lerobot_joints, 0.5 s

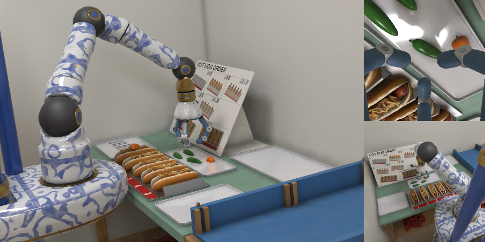R joints -54 44 -52 105 43 53 55, 500 128 58, 0 -1 -100, 31 -95 1, 34, tips 0 -26 132, 21 13 132, -21 12 132. Torso joints 548. Base. Camera -301 -1544 609, 41 88 -24, 89 -44 -9
{"j1.pos": -54.4, "j2.pos": 44.3, "j3.pos": -51.5, "j4.pos": 104.7, "j5.pos": 42.5, "j6.pos": 52.7, "j7.pos": 55.2, "grip.pos": 24, "thumb_x.pos": 0.0, "thumb_y.pos": -26.0, "thumb_z.pos": 132.4, "index_x.pos": 21.4, "index_y.pos": 12.6, "index_z.pos": 132.4, "middle_x.pos": -21.5, "middle_y.pos": 12.4, "middle_z.pos": 132.4, "t1.pos": 548.1, "forward.pos": 0.0, "left.pos": 0.0, "turn_left.pos": 0.0}

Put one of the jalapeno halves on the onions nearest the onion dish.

{"j1.pos": -52.3, "j2.pos": 47.3, "j3.pos": -47.4, "j4.pos": 106.2, "j5.pos": 45.5, "j6.pos": 47.6, "j7.pos": 51.9, "grip.pos": 24, "thumb_x.pos": 0.0, "thumb_y.pos": -25.3, "thumb_z.pos": 132.3, "index_x.pos": 21.4, "index_y.pos": 12.9, "index_z.pos": 132.8, "middle_x.pos": -21.4, "middle_y.pos": 13.0, "middle_z.pos": 132.8, "t1.pos": 548.1, "forward.pos": 0.0, "left.pos": 0.1, "turn_left.pos": 0.0}
